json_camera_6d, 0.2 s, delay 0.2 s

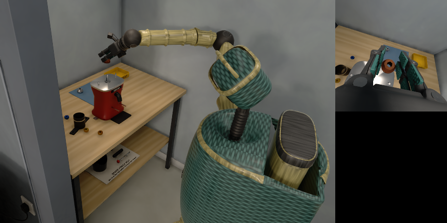R -332 -301 1535, -70 23 67, 54 -43 72, 37. Base. Camera 991, 10 -81 -57
{"arm": {"position": [-0.332, -0.301, 1.535], "rotation": [-0.459, -0.871, -0.176, 0.544, -0.432, 0.719], "gripper": 0.037}, "base": [0.000, 0.000, 0.000]}

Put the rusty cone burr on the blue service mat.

{"arm": {"position": [-0.362, -0.325, 1.653], "rotation": [-0.464, -0.865, -0.191, 0.525, -0.442, 0.727], "gripper": 0.027}, "base": [0.000, 0.000, 0.000]}
